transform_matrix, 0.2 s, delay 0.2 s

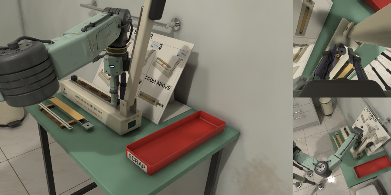R 676 -322 101, 0 0 -100, -99 -15 0, 35. Base. Camera 11 -690 477, 83 33 -44, 39 -92 5
matrix: 0.148 -0.989 0.004 0.676 -0.989 -0.148 0.000 -0.322 0.000 -0.004 -1.000 0.101; gripper: 0.035
base: 0.000 0.000 0.000

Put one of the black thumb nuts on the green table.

matrix: -0.660 -0.751 0.002 0.677 -0.751 0.660 -0.001 -0.322 0.000 -0.002 -1.000 0.101; gripper: 0.000
